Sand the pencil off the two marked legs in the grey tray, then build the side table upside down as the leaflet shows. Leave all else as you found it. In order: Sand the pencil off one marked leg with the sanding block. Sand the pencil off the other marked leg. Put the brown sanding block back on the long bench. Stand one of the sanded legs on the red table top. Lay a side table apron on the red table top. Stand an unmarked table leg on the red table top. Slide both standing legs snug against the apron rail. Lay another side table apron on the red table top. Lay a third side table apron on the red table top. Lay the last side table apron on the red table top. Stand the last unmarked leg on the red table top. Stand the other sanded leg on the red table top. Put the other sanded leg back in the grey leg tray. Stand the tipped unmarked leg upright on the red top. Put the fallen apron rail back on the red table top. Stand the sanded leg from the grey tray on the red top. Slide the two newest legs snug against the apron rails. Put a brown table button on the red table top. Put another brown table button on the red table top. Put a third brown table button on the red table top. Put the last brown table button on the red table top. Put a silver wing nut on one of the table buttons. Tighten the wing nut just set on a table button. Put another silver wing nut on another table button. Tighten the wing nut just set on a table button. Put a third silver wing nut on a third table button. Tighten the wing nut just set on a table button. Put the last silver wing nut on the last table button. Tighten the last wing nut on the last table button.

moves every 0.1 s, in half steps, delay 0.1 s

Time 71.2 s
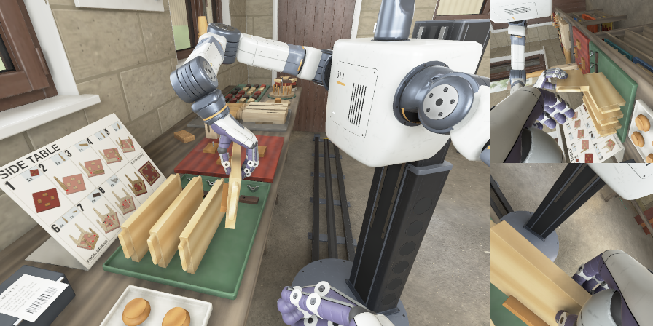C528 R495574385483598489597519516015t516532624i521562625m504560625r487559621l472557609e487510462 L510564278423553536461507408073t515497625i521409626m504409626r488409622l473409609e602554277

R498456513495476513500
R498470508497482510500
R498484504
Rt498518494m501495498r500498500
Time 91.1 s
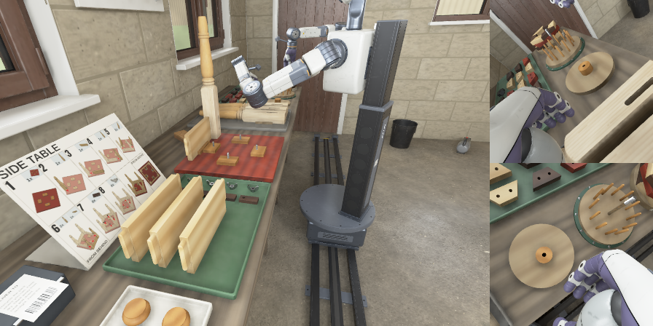C528 R575570701502584446486554583033t515523624i521571626m504571625r487571622l472573609e660515719 L515593654513599507459512410074t515498625i521409626m504408626r488409622l473406608e514572554

L475526553478484475500
L472526550478484475500
L473526548481486476500
L475522540486488480500
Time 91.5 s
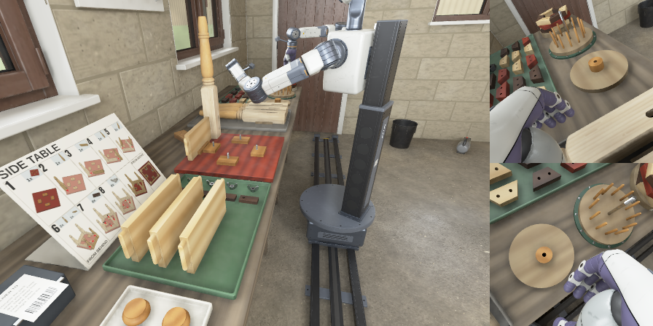C528 R575571701502584446486554583033t515523624i521571626m504571625r487571622l472573609e660515719 L512598663531595495470505405074t515498625i521409626m504408626r488409622l473406608e515570569

L482516527489492488500
L491508513495494494500
L497504504
hold
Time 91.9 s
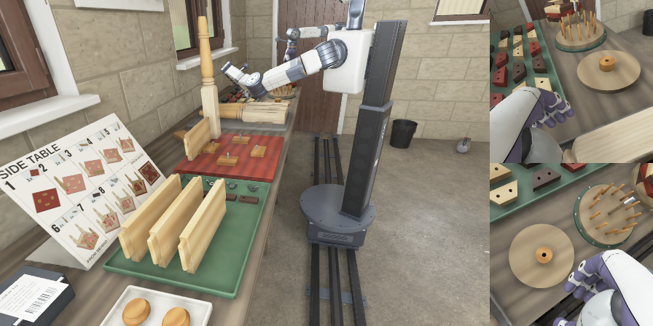C528 R575571701502584446486554583033t515523624i521571626m504571625r487571622l472573609e660515719 L508601669541591490476500403074t515498625i521409626m504408626r488409622l473406608e517567580

L499500498500500500500
hold
hold
L507518496t500497500i500501500m500501500l500501500
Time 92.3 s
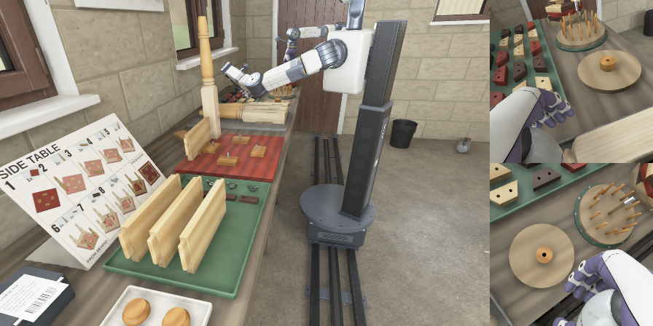C528 R575570701502584446486554583033t515523624i521571626m504571625r487571622l472573609e660515719 L508601669541591490477500403074t515498625i521409626m504408626r488409622l473406608e517567579

L517538494t500493500i500503500m500502500
L524554490t500498500i500501500m500501500
L525556492t500502500
L525558492i500499500
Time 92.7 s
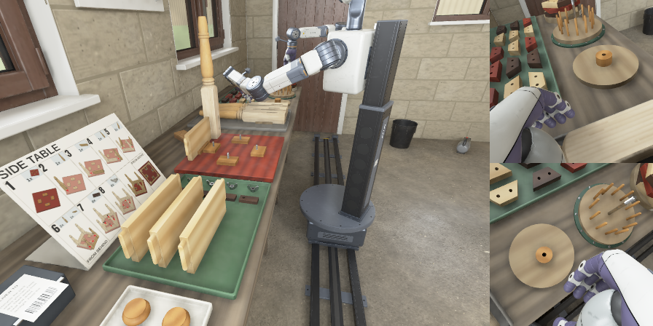C528 R575570701502584446486554583033t515523624i521571626m504571625r487571622l472573609e660515719 L512608668541591490477500403069t515494625i521410626m504410626r488409622l473408608e519571577

L526558494
L521548494e507520487
L516536496
L508520498
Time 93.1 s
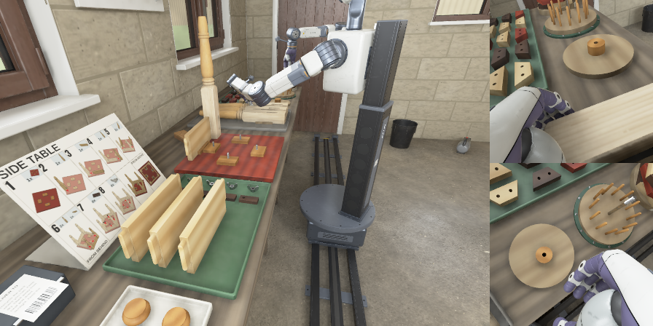C528 R575570701502584446486554583033t515523624i521571626m504571625r487571622l472573609e660515719 L516618667541591490477500403072t515497625i521410626m504410626r488409622l473408608e521577575

hold
hold
Lt500495500i500505500m500506500r500506500l500509502
Lt500489500i500511500m500512500r500512500l500516502
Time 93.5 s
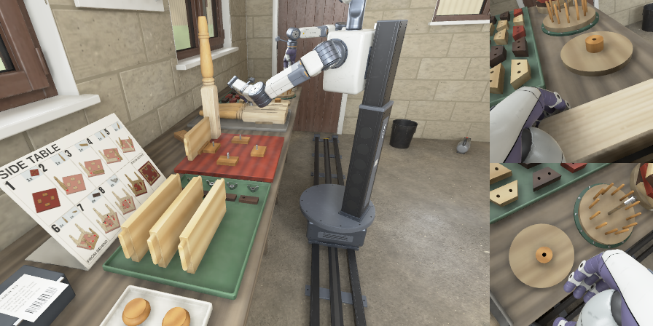C528 R575570701502584446486554583033t515523624i521571626m504571625r487571622l472573609e660515719 L517620666541591490477500403072t515497625i521410626m504410626r488409622l473408608e521578574

Lt500489500i500511500m500512500r500512500l500514501
Lt500490500i500511500m500511500r500511500l500504500
Lt501494500i500502500m500501500r500501500
Lt502477497i500509499m500504498r500502500l499500500
Lt503461491i499516497m500508497r500504499l500501500
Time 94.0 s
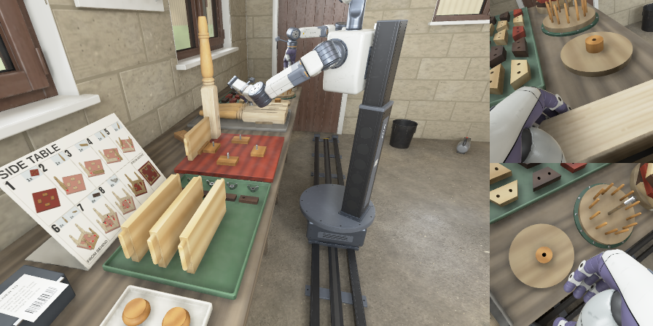C528 R575571701502584446486554583033t515523624i521571626m504571625r487571622l472573609e660515719 L517620667541591490477500403056t515491625i521420626m504420626r487420622l473421609e521577574

Lt503458489i499519496m500511497
L500496500t503457487i499523495m500514497l500502500
L504476500
L510452497t502458488r501506499
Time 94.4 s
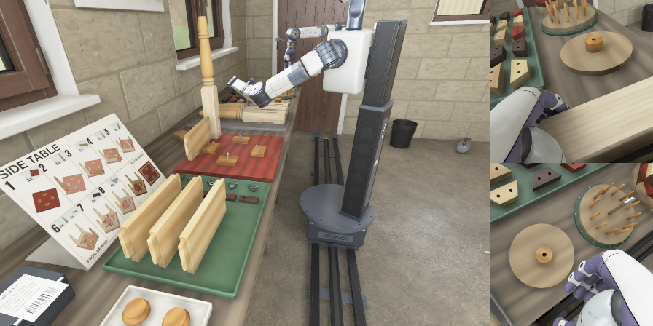C528 R574570701502584446486554583033t515523624i521571626m504571625r487571622l472573609e660515719 L517620666541591490477500403054t516488625i520419625m504419625r487419622l472421609e521578574

L513430498
L513418495t502460489i500522496
L512426496t501462490i500521496m501513497r500505500
L510440497t501465491i500520497m501512498r500504500l501501500
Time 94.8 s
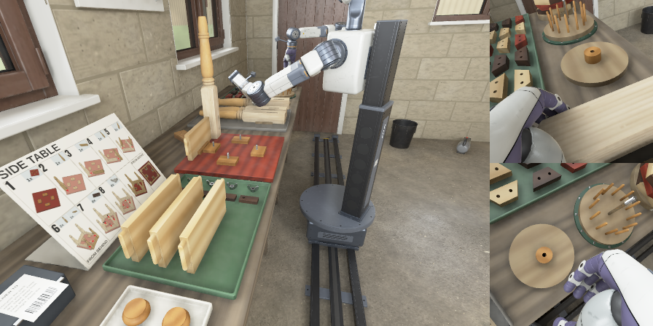C528 R574571701502584446486554583033t515523624i521571626m504571625r487571622l472573609e660515719 L519610666541591490477500403054t516488625i520419625m503419625r487420621l472422609e519575572

L506466499t500466492i500519497
Lt500467492i500518497m501511498
Lt500468493
Li501517497l500501500
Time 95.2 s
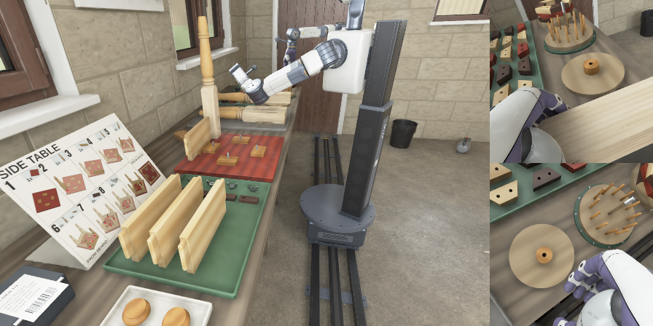C528 R574571701502584446486554583033t515523624i521571626m504571625r487571622l472573609e660515719 L520603665541591490477500403054t515488625i520419625m504419626r487419622l473422609e518573571

hold
hold
hold
L502494499
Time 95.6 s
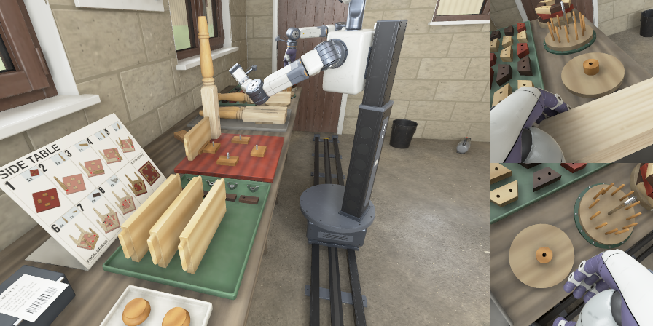C528 R574571701502584446486554583033t515523624i521571626m504571625r487571622l472573609e660515719 L520603665541591490477500403054t515489625i521420625m504419626r487419622l472422609e518573571

Lt501466492i499518497
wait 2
L499470489503506505500t501465491m500512497r501505499
L499442476508512512500
L498420461515518517500
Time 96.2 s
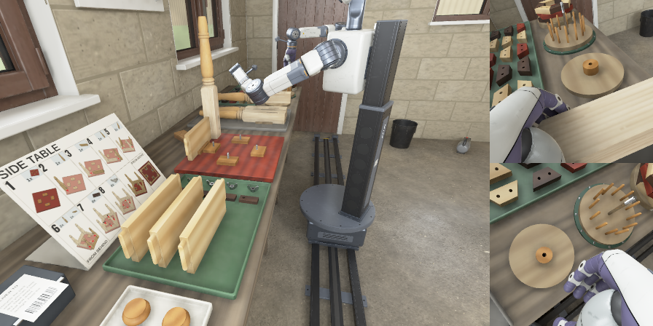C528 R574571702502584446486554583033t515523624i521571626m504571625r487571622l472573609e660515719 L520602665540591490476500403054t515489625i520420625m504419626r487419622l472422609e517573571

L497418450520520521500e476474449
L496420444520522526500
L495424442521524528500
L498430443519524528500
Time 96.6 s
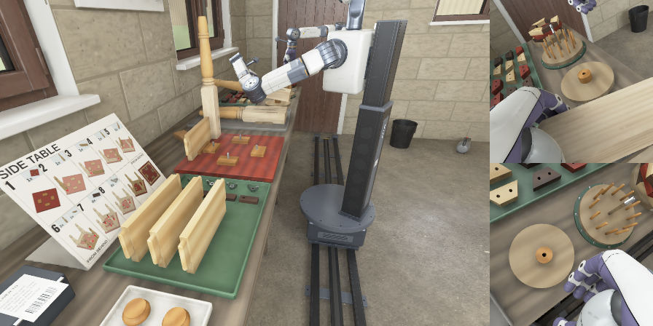C528 R574571701502584446486554583033t515523624i521571626m504571625r487571622l472573609e660515719 L519587656527596497463507407054t515489624i520420625m503420625r488420621l472422609e513568562

L496432444517522529500
L497436445515520530500
L497440445516520532500
L499446449516520532500
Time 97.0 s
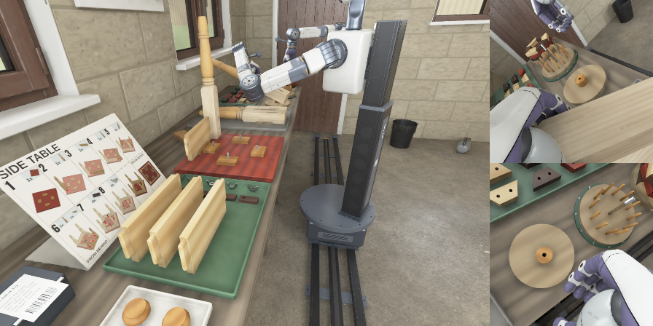C528 R574571701502584446486554583033t515523624i521571626m504571625r487571622l472573609e660515719 L518575646507600506448509415054t515489624i520420625m503420625r488420621l472422609e511564552

L499450449515518533500
L500454451514518531500
L499456453514518531500
L499460458515518533500
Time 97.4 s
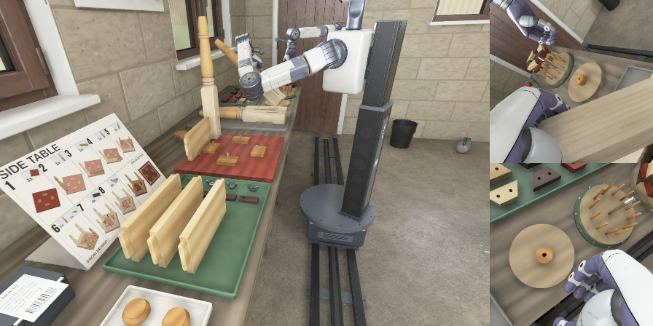C528 R574571701502584446486554583033t515523624i521571626m504571625r487571622l472573609e660515719 L516566637487598517436504423054t515489624i520420625m503420625r488420621l472422609e510560542

L498462461513518534500
L496464466513520534500
L494466471513520534500
L491470478515518533500
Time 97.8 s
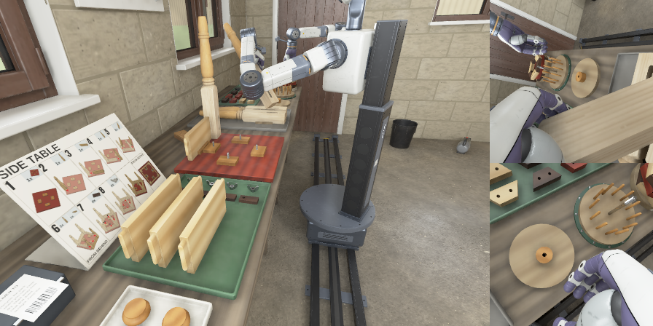C528 R574571701502584446486554583033t515523624i521571626m504571625r487571622l472573609e660515719 L515559630468591528427496432054t516489624i520420625m503420625r488420621l472422609e510557534

L489472483516518532500
L482474491517520529500t499465492m501511498r500504500
L479476497516520528500
L479482506515516521500
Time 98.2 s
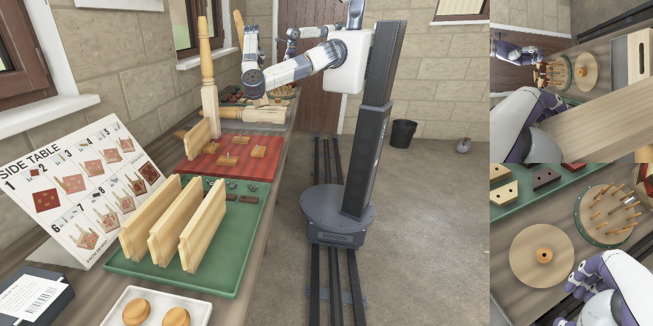C528 R574571701502584446486554583033t515523624i521571626m504571625r487571622l472573609e660515719 L512553627454578542421486441054t516488624i521420625m504420625r488420621l472422609e511556528

L482486509513510516500
L488492506509506509500
Lt497465492i500519497l500501500
hold
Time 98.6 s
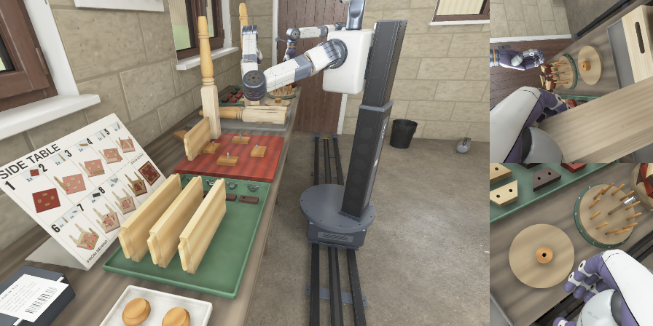C528 R574571701502584446486554583033t515523624i521571626m504571625r487571622l472573609e660515719 L508551629450569553418482446054t516488624i521419625m504419626r488420622l472422609e512556526

hold
B499501501
B498504507
B495511518
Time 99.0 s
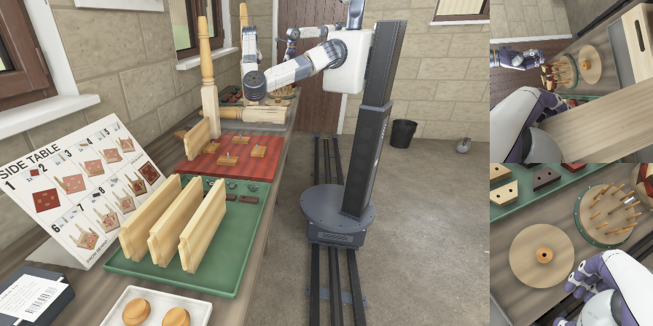C528 R574571701502584446486554583033t515523624i521571626m504571625r487571622l472573609e660515719 L508551628450568553418482446054t515489624i521420625m504419626r488419622l472422609e512557525

B490519532
B486528545
B484536557
B483543565
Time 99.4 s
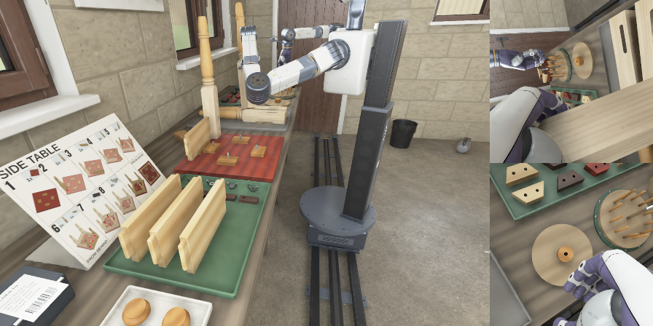C528 R563571688507584446479554581033t515523624i521571626m504571625r487571622l472573609e647515712 L503551610446568548423481439054t515489624i521420625m504419626r488419622l472422609e515557507

B484547571
B485551575
B487554578
B490554577
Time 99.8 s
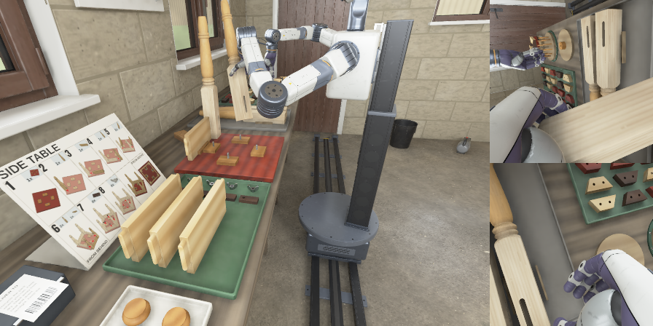C528 R536571650518584449463554575033t515523624i521571626m504571625r487571622l472573609e613515691 L493551561437568537437482425054t515489624i521420625m504419626r488419622l472422609e526557464

B494551574
B497547568
B500541560
B502533549
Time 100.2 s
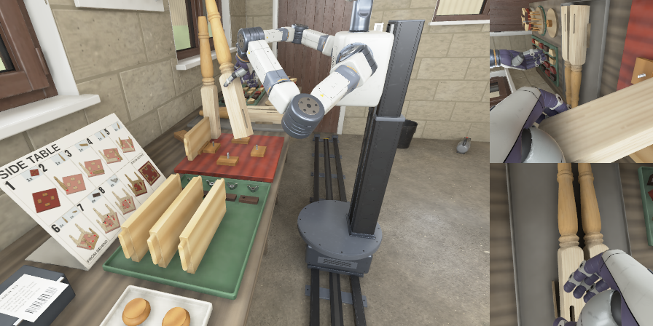C528 R512570604529584454447554566033t515523624i521571626m504571625r487571622l472573609e578515662 L489551508430568522454482413054t515489624i521420625m504419626r488419622l472422609e543557421

B502525538
B502517525
B501508512
hold
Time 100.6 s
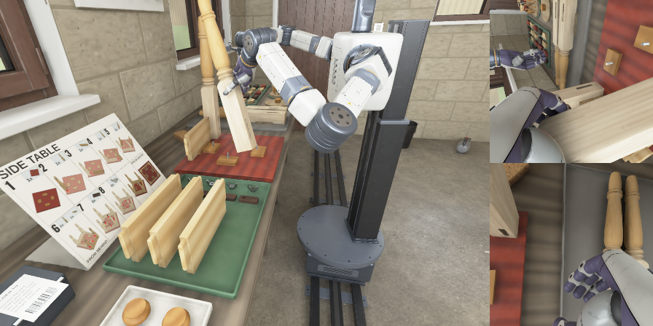C528 R501570578534584458440554559033t515523624i521571626m504571625r487571622l472573609e560515644 L490551480428568514465482408054t515489624i521420625m504419626r488419622l472422609e554557400

hold
hold
hold
hold
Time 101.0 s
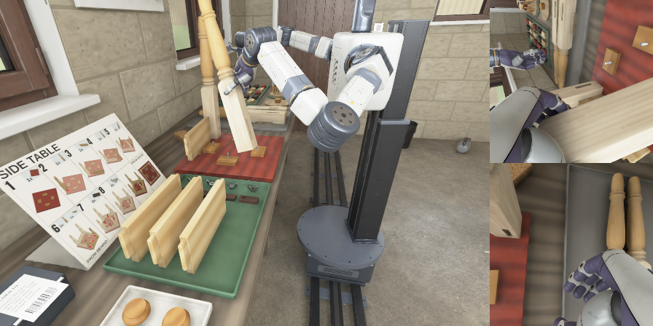C528 R501571579534584457439554559033t515523624i521571626m504571625r487571622l472573609e560515643 L490551481428568513465482408054t515489624i521420625m504419626r488419622l472422609e555557400

L482496497503502509500
L462494500508506515500
L430498497515508523500
L406504493518506523500
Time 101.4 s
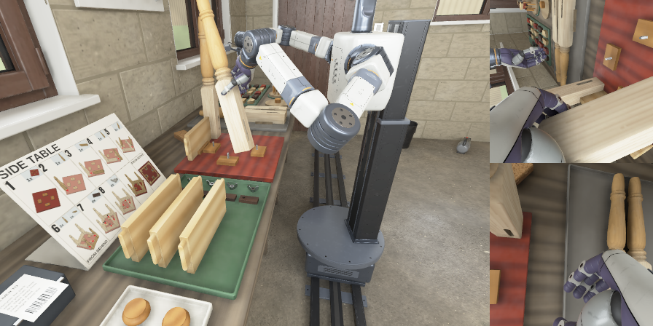C528 R501570578534584458439554559033t515523624i521571626m504571625r487571622l472573609e560515643 L487550480425565516465482408054t515489624i521420625m504419626r488419622l472422609e555558400

L390512488521502522500
L388520488519496519500
L393528487518492515500
L397536483516488513500
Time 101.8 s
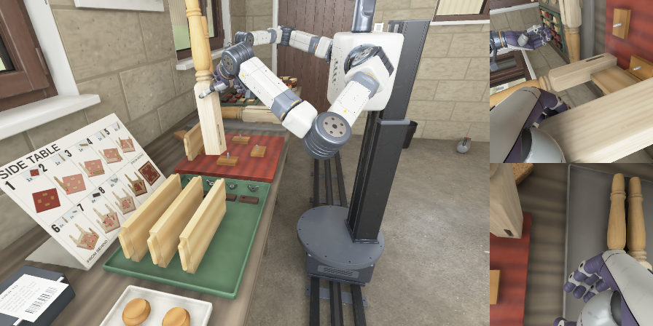C528 R501571578534584458439554559033t515523624i521571626m504571625r487571622l472573609e560515643 L467553478418551525465489407054t515489624i521420625m504419626r488419622l472422609e552565405

L402540480515486508500
L412544480513486508500t497465491l501502500
L432536485509488506500
L455526489506492503500
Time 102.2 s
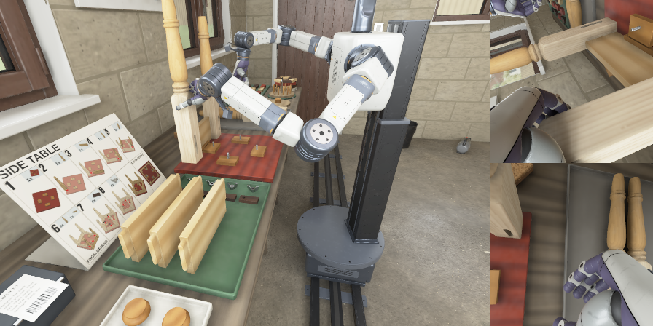C528 R501571578534584458439554559033t515523624i521571626m504571625r487571622l472573609e560515643 L447561475413544523473497404054t515489624i521420625m504419626r488419622l473422609e548571413

L479510494504494503500
Lt497464491m500512497r500505499
hold
hold
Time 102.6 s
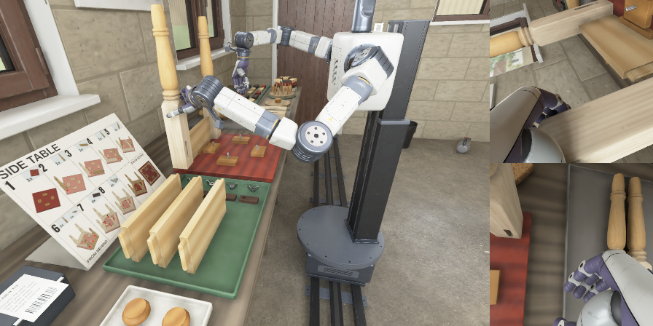C528 R501571578534584458439554559033t515523624i521571626m504571625r487571622l472573609e560515643 L440565473411542520478499403054t515489624i521420625m504419626r488419622l473422609e546573416

hold
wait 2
L501492504
hold
hold
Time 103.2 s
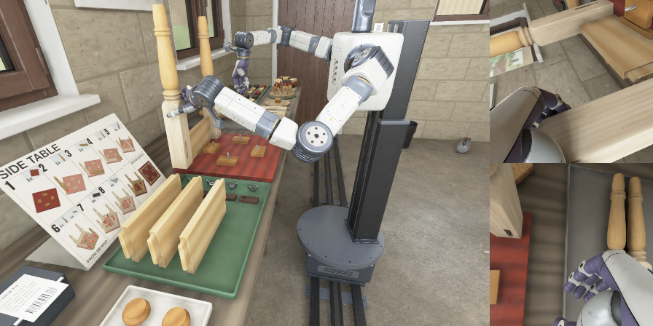C528 R501571578534584458439554559033t515523624i521571626m504571625r487571622l472573609e560515643 L440565473411541520478499403054t515489624i521420625m504420625r488420621l473422609e546573416

hold
L507508517498502500500
L511520534498504498500
L512528540496504497500
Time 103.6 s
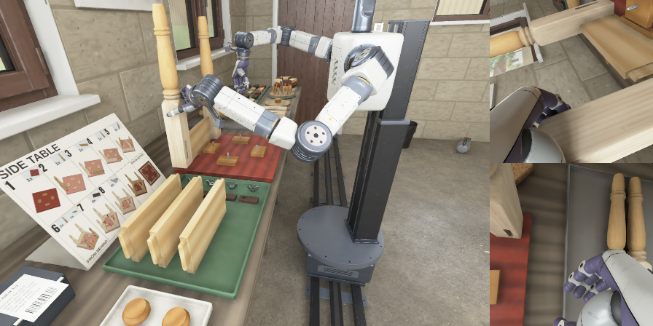C528 R501571578534584458439554559033t515523624i521571626m504571625r487571622l472573609e560515643 L440565474411542520477499403054t515489624i521420625m504420625r488420621l473422609e546573416

L507522530
L505518517498502500500
L505516507
L504510501
